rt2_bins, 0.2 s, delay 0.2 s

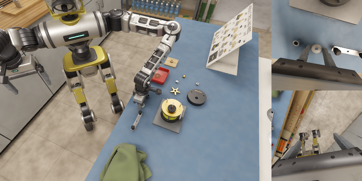R 344 -211 309, 0 0 -100, 0 -100 0, 110. L 403 223 14, 0 0 -100, 70 -71 0, 43. Base. Camera 862 25 793, -57 21 -79, 36 93 -2

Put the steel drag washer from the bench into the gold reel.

0 128 128 128 128 128 128 0 128 128 128 128 128 128 188 128 128 128
